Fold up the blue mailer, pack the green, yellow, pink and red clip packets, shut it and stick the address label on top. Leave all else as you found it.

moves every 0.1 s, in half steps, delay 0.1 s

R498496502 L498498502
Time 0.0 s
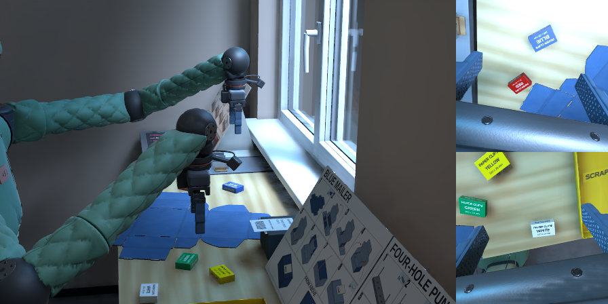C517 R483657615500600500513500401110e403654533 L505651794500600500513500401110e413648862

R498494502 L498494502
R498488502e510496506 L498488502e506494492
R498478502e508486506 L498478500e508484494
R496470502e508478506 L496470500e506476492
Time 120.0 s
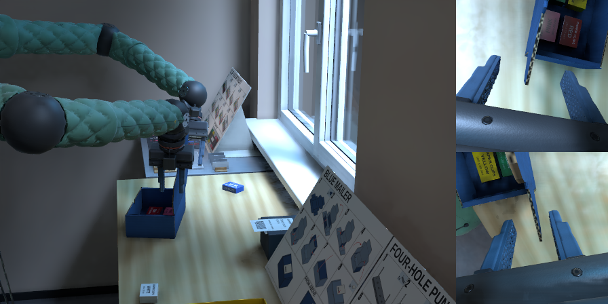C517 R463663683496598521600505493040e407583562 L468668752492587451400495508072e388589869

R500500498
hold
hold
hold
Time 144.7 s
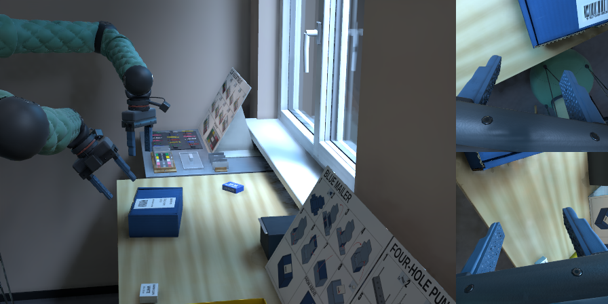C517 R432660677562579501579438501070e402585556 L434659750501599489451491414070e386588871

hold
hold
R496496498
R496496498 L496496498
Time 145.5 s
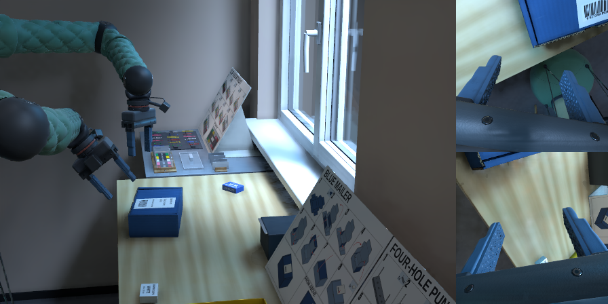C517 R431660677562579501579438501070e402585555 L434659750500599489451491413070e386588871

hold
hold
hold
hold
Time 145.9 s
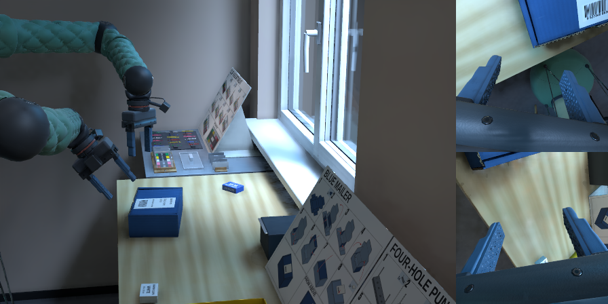C517 R431660677562579501579438501070e402585555 L434659750500599489451491413070e386588871

hold
hold
hold
hold
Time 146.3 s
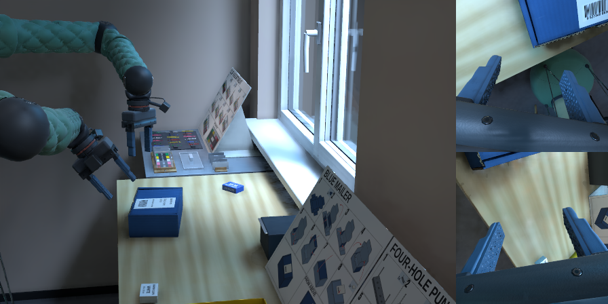C517 R431660677562579501579438501070e402585555 L434659750500599489451491413070e386588871

done
